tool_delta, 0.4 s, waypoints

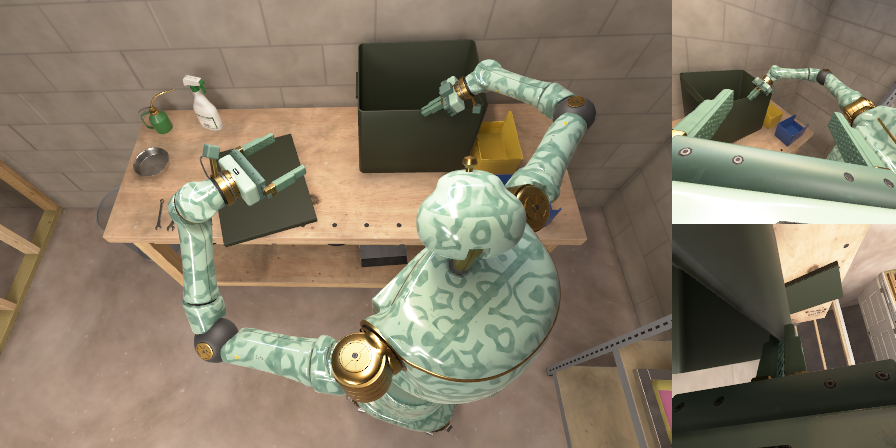R 230 987 952, -76 65 3, -3 1 -100, 4. L -151 657 530, 80 7 60, 61 -8 -79, 110. Camera 1327, -6 87 48, 100 6 0

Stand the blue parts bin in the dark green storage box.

R498520502501500500496 L500500500
